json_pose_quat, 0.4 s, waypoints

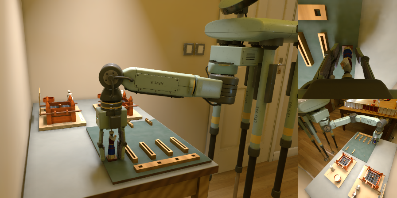R 820 189 32, 0 0 -100, 100 -2 0, 46. Base. Camera 1008 834 383, -42 -87 -25, -90 43 3
{"arm": {"position": [0.820, 0.189, 0.032], "rotation": [0.002, 0.714, 0.701, 0.000], "gripper": 0.046}, "base": [0.000, 0.000, 0.000]}

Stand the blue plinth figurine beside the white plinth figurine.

{"arm": {"position": [0.820, 0.189, 0.033], "gripper": 0.023}}
